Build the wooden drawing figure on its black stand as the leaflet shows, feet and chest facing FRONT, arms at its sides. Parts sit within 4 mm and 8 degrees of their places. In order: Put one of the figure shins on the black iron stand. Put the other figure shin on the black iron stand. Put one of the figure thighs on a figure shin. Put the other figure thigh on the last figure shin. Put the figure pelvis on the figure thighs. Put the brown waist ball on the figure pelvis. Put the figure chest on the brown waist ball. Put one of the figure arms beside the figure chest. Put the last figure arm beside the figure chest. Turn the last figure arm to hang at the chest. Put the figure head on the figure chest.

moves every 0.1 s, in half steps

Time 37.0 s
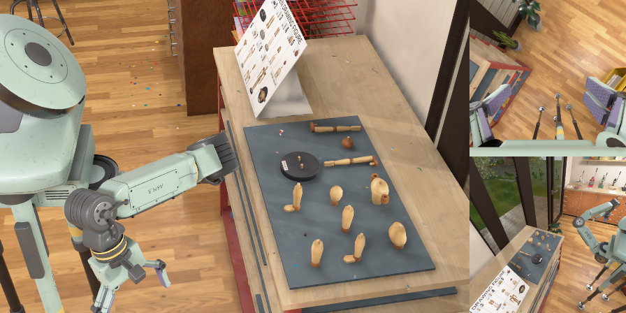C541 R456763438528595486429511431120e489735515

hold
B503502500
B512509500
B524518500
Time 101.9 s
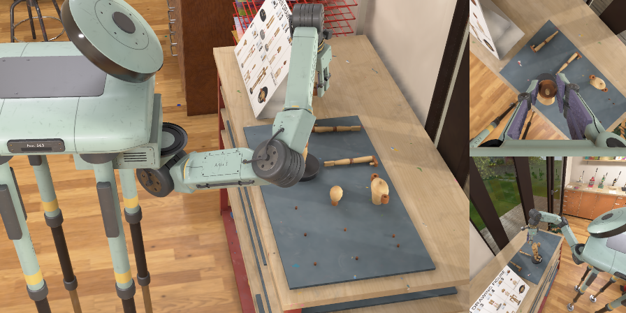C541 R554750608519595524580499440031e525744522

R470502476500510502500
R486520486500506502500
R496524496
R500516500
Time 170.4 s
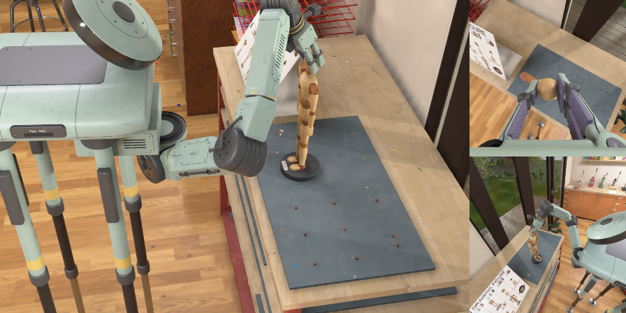C541 R550729604539587531564499423032e504734519

R500512500
R500510500
hold
hold
hold
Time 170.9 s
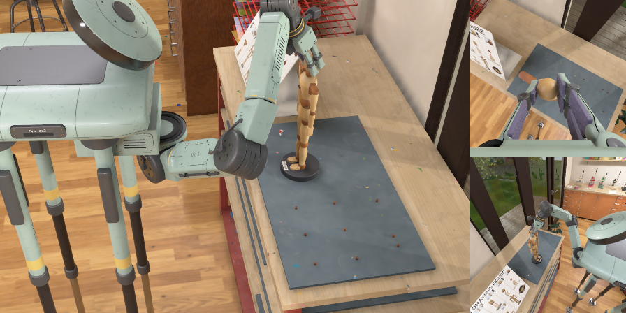C541 R550731604539587532564499423032e504735518

hold
hold
R500500500500500500520
hold
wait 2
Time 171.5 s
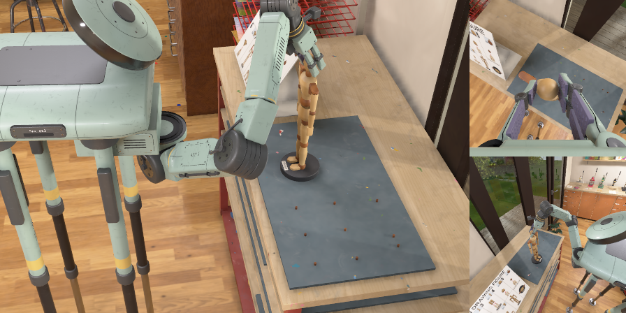C541 R550731604539587532564499423042e504735518

hold
hold
R498496498
R494488496
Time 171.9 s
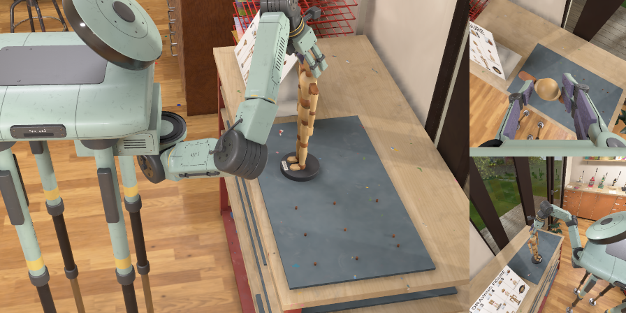C541 R550730604539587532564499423052e504735518

R488476492
R482464488
R472460482500500498503
R458464477
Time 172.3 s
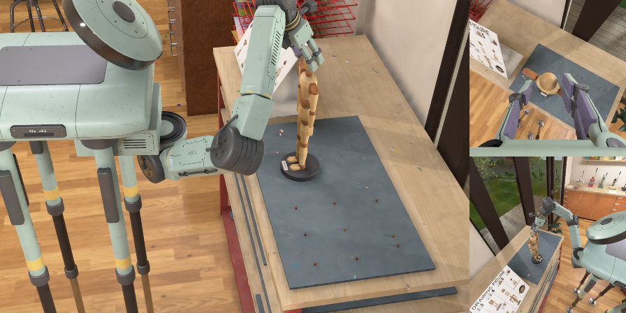C541 R546724601539586532564499423053e502733519

R440472475500500500507
R422476471
R416478469500500500504
R422480471
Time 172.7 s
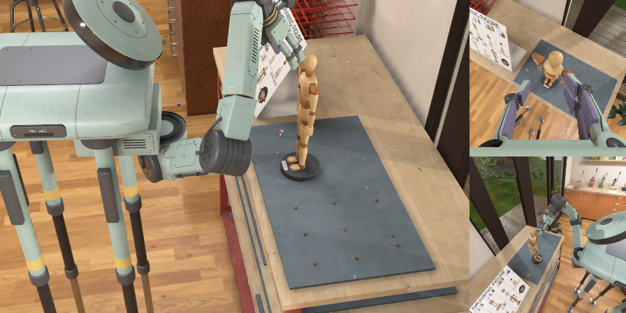C541 R531718595540586532564499423062e495731515

R438484477
R460488485e492498496
R480494492
R492498498
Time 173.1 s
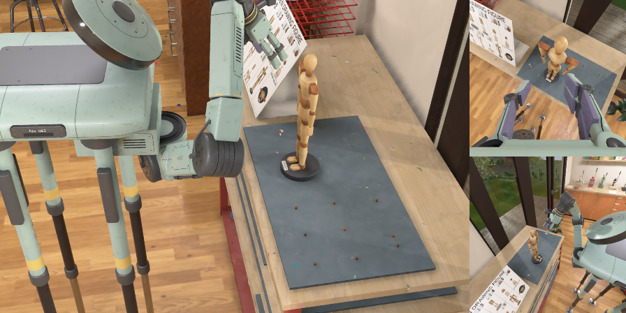C541 R522716592540586532564499423062e492731513

hold
hold
hold
hold
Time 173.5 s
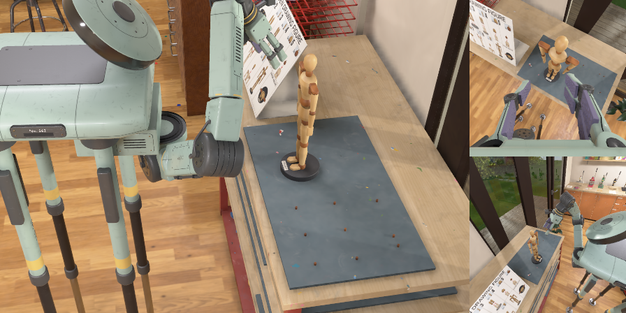C541 R521716592540586532564499423062e492731513

hold
hold
hold
hold
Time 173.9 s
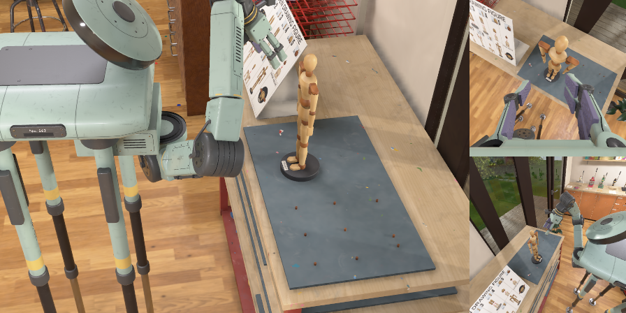C541 R521716592539586532564499423062e492731513

done
